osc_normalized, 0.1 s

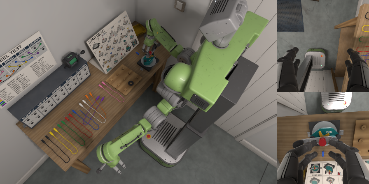R 480 -218 132, 0 0 -100, 3 100 0, 31, tips 18 -24 146, 18 24 147, -18 24 147, -18 -24 147. L 151 566 190, 1 -1 -100, 100 0 1, 126, tips 18 74 147, 18 -74 147, -18 -74 147, -18 74 147. Base. Camera -26 639 1309, 26 -39 -88, -79 -62 4

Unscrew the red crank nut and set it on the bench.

[-0.001, 0.002, -0.005, 0.001, -0.003, 0.034, 0.72, 0.000, 0.000, 0.000, 0.000, 0.000, 0.000, 0.000, 0.000, 0.000, 0.000, 0.000, 0.000, 0.000, 0.000, 0.000, 0.000, 0.000, 0.000, -1.00, 0.000, 0.000, 0.000, 0.000, 0.000, 0.000, 0.000, 0.000, 0.000, 0.000, 0.000, 0.000, 0.000, 0.000, 0.000]
